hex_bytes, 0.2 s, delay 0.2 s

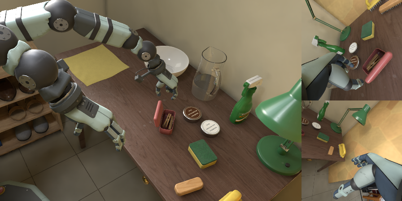R -78 485 368, 0 100 0, 99 0 -15, 81, tips 13 -10 103, 18 89 104, 3 90 105, -11 90 102. L 112 708 742, -2 100 8, -96 -4 26, 26, tips 12 -13 105, 13 -66 105, 5 -37 62, -9 -34 55. Camera 826, 5 70 71, 100 -8 0

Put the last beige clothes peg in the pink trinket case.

8008008008008008000008008008008008008008008008008008008007BC85C7D9800800800A51800800800800800800800800800800800800
